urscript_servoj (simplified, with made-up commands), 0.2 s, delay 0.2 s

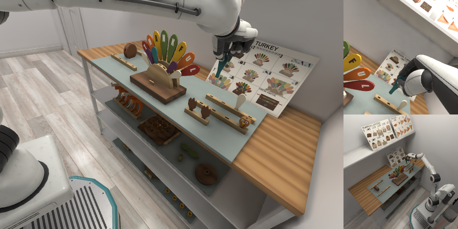R joints 25 16 76 38 54 -73, 775 -147 1099, 40 15 -90, 89 19 42, 0, tips 24 74 169, 29 94 179, 6 93 177, -14 57 94, -31 56 85. Torso joints 335. Base. Camera 253 -458 1297, 54 54 -65, 77 -62 12
servoj([0.4328, 0.2836, 1.3199, 0.6571, 0.9370, -1.2800])
rq_move(255)
set_thumb([0.024, 0.074, 0.169])
set_index([0.029, 0.094, 0.179])
set_middle([0.006, 0.093, 0.177])
set_ring([-0.014, 0.057, 0.094])
set_little([-0.031, 0.056, 0.085])
set_torso([0.335])
set_base([0.000, 0.000, 0.0000])

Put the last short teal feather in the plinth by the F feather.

servoj([0.3992, 0.1098, 1.4038, 0.5751, 1.0156, -1.1265])
rq_move(254)
set_thumb([0.027, 0.086, 0.163])
set_index([0.028, 0.084, 0.176])
set_middle([0.006, 0.088, 0.175])
set_little([-0.030, 0.056, 0.085])
set_base([0.000, 0.000, 0.0001])
